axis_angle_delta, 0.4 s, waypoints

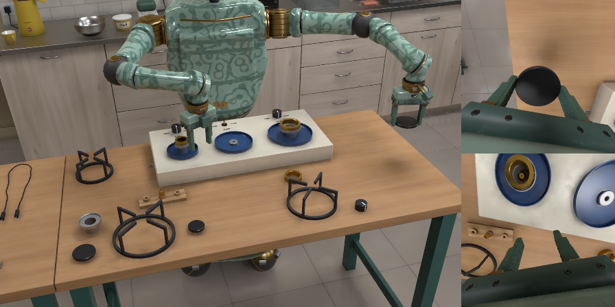R 499 -81 143, 0 0 -100, -57 82 0, 56. L 454 616 147, 1 -1 -100, -6 -100 1, 77. Base. Camera 1854 -48 947, -85 4 -53, 7 100 -4

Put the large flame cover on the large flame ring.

right position: 0.1 0.0 -0.1; rotation: -0.15 0.99 0.05 0.5
left position: 0.1 0.0 0.0; rotation: -0.03 0.27 0.96 0.5; gripper: 6.6
base: 2.2 -6.7 12.5
